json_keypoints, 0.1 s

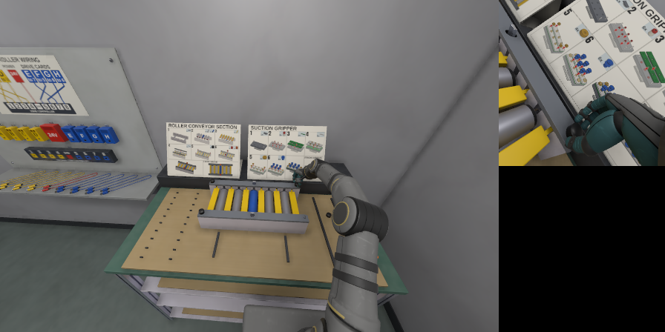R 679 -45 124, 4 1 -100, 97 26 4, 24, tips 14 21 105, 19 59 106, 3 58 105. Base. Camera 27 164 715, 80 5 -60, 6 -100 0
{"arm": {"points": [674.6, -46.1, 243.8, 657.5, -51.0, 123.0, 700.3, -39.6, 124.7], "thumb": [13.5, 21.2, 105.0], "index": [19.0, 58.8, 105.6], "middle": [2.8, 57.6, 105.2]}, "base": [0.0, 0.0, 0.000]}

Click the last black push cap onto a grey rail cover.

{"arm": {"points": [674.7, -46.8, 245.3, 656.9, -51.8, 124.5, 701.2, -40.1, 126.2], "thumb": [13.5, 19.1, 105.0], "index": [18.0, 58.8, 105.6], "middle": [2.9, 58.0, 105.1]}}
